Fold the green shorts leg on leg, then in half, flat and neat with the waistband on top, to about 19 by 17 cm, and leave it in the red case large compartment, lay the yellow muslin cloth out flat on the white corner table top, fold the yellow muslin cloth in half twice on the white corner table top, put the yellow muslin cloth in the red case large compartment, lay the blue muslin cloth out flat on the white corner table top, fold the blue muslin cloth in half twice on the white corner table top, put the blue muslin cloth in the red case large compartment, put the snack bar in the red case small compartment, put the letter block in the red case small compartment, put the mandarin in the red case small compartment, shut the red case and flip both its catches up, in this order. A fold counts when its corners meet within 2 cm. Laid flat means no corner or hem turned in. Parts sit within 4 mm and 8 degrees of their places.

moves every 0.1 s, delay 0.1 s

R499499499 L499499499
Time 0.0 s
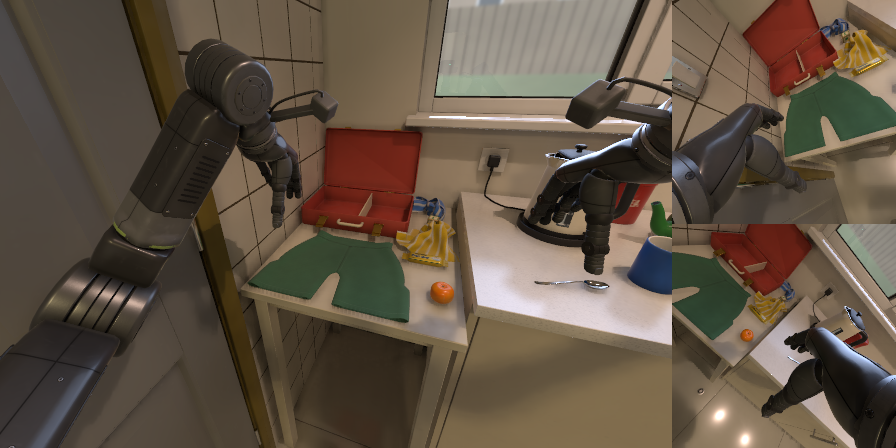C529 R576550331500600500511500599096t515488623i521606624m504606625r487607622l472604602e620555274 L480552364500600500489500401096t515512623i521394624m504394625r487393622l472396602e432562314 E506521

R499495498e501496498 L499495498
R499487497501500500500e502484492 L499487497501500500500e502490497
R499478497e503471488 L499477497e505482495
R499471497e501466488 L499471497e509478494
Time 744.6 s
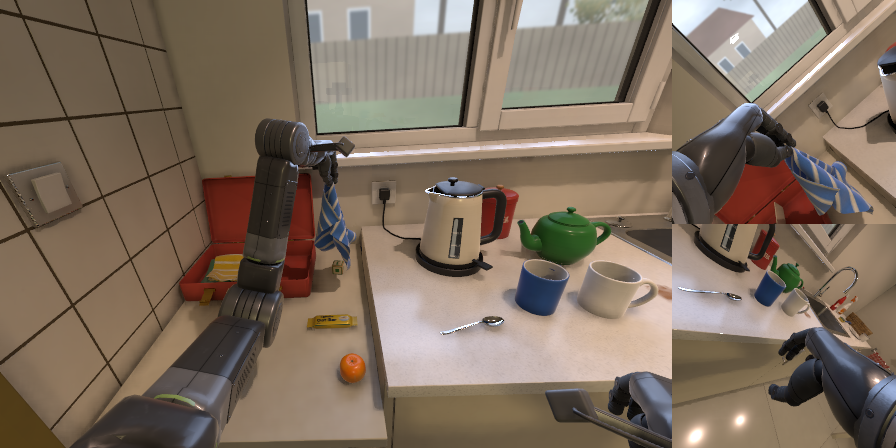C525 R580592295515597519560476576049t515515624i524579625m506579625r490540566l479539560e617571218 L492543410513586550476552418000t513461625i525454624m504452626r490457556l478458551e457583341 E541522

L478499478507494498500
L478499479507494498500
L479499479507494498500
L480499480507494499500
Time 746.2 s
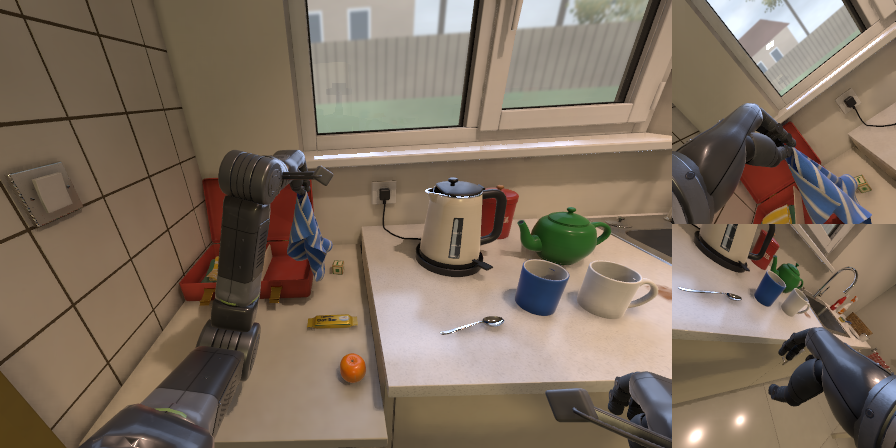C525 R582595297514597519559476577049t515515624i524579625m506579625r490540566l479539560e620574220 L480546399509577564490564424000t513461625i525454624m504452626r490457556l478458551e449597335 E541522

L502498499 B500500502
L504499499 B500499503
L505499499500501500500 B500499504
L506498499 B500499505
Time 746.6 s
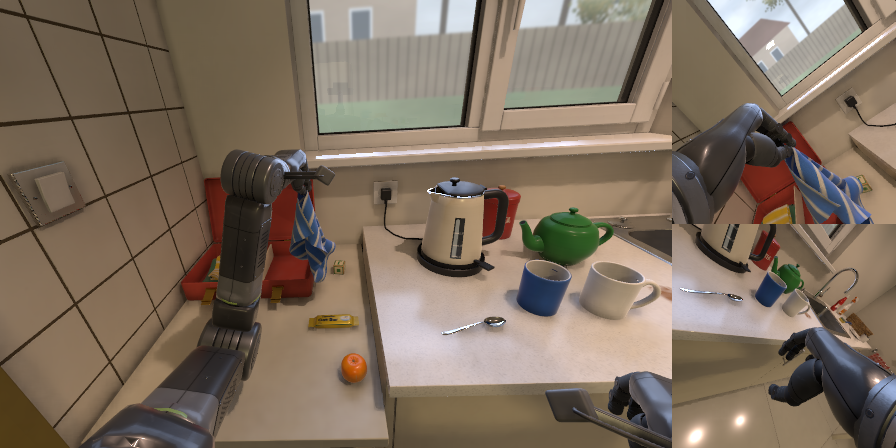C525 R582595297514597519559476577049t515515624i524579625m506579625r490540566l479539560e620574220 L481546399509577563490564424000t513461625i525454624m504452626r490457556l478458551e450597335 E541522

L507498500500502500500 B501499506
L507499500 B501498506
L509499500501502500500 B500498507
L510498500501502500500 B500498508
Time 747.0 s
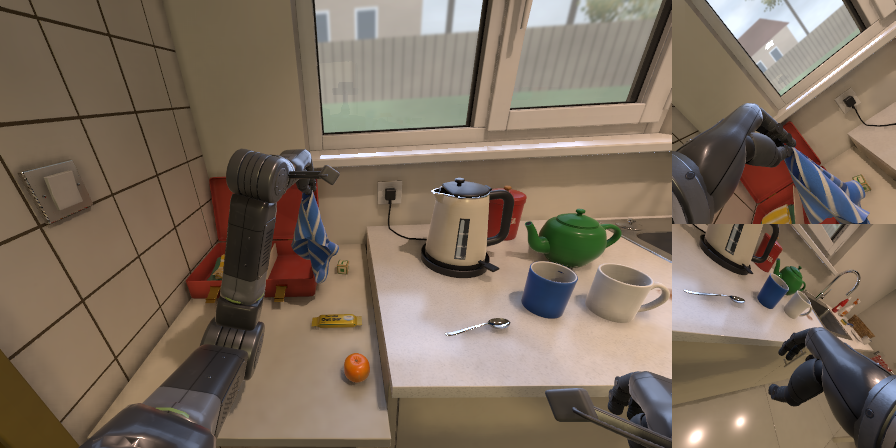C525 R582595297514597519559476577049t515515624i524579625m506579625r490540566l479539560e620574220 L483546400510577563488564424000t513461625i525454624m504452626r490457556l478458551e451597335 E541522

L509497500 B500498510
L511498500500502500500 B501498511
L512499500500503500500 B501497511
L513499501500503500500 B501497511
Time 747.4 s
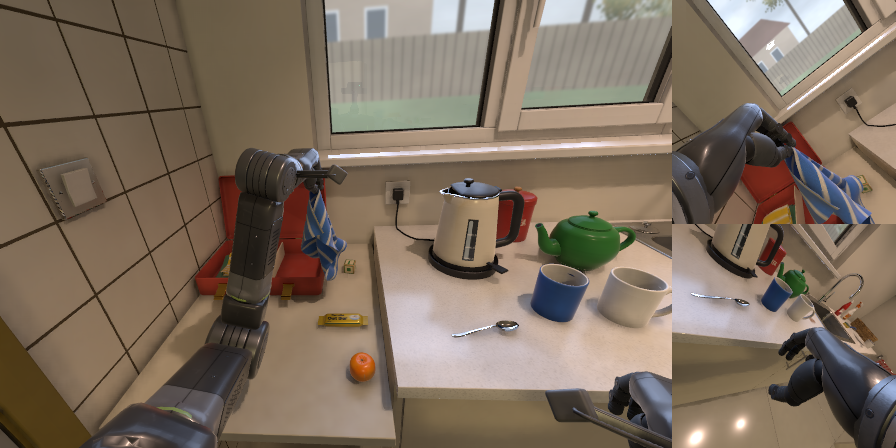C525 R582595297514597519559476577049t515515624i524579625m506579625r490540566l479539560e620574221 L487546401512577563486564425000t513461625i525454624m504452626r490457556l478458551e453597336 E541522

L515498500500503500500 B500497513
L515497500501503500500 B500497513
L515498500501503500500 B501497514
L517499500500503500500 B501497515
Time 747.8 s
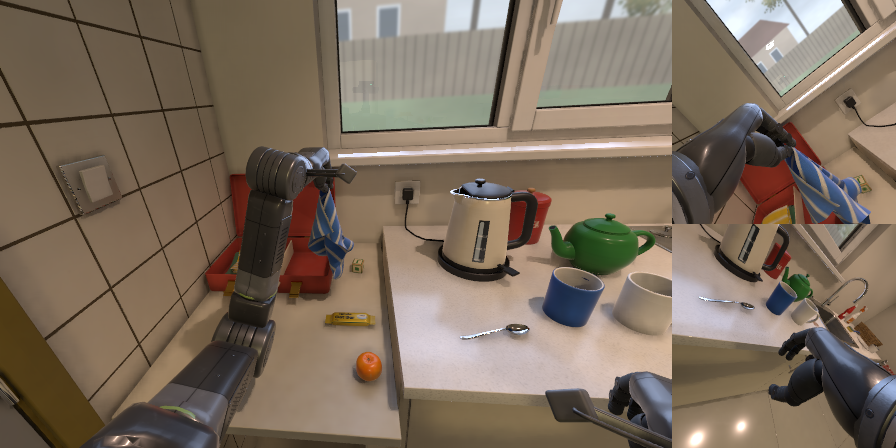C525 R581595297514597519558476578049t515515624i524579625m506579625r490540566l479539560e620574221 L492546401514576563483565426000t513461625i525454624m504452626r490457556l478458551e455596336 E541522

L519499501500503500500 B501496516
L519498500500504500500 B501496516
L519498499500504500500 B501496517
L520499499500504500500 B501496518
